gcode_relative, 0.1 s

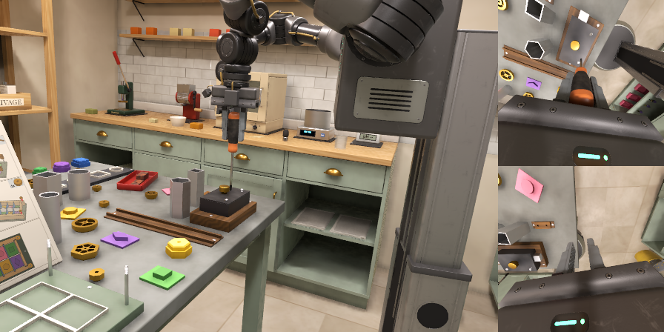R 472 -331 182, 0 0 -100, 0 -100 0, 24. L 374 -31 234, 0 0 -100, -100 2 0, 29. Base. Camera 149 869 388, 19 -95 -24, -97 -21 7

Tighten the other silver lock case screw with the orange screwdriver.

T2 G91 G1 X-1.3 Y-3.4 Z-0.4 A-0.1 B0.0 C11.7 S0.2
